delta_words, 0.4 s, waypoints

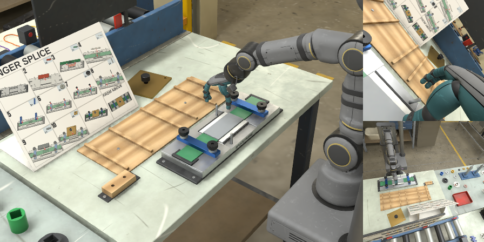R 89 862 1304, 5 100 6, -77 0 64, 62, tips 13 2 105, 20 76 106, 5 77 105. Base. Camera 953, -1 58 81, 100 2 0

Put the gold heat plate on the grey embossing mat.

R down 1 away 2 tipaway 0 open 1t500500500i500500500m500500500 B583448499
